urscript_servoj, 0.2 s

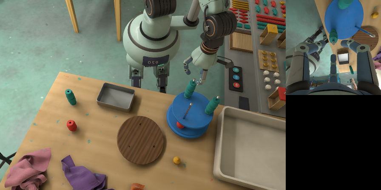R joints -15 1 120 -2 52 80, 351 94 290, 0 0 -100, 45 -90 0, 47, tips 0 -32 147, 27 15 146, -27 16 147. Torso joints 291. Base. Camera 828 -226 962, -51 12 -85, 13 99 6
servoj([-0.2666, 0.0184, 2.0956, -0.0412, 0.9157, 1.3992])
rq_move(171)
set_thumb([0.000, -0.032, 0.147])
set_index([0.027, 0.015, 0.146])
set_middle([-0.027, 0.016, 0.147])
set_torso([0.291])
set_base([0.000, 0.000, 0.0000])

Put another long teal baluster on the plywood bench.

servoj([-0.2641, 0.0195, 2.0954, -0.0381, 0.9119, 1.3950])
rq_move(170)
set_index([0.028, 0.015, 0.147])
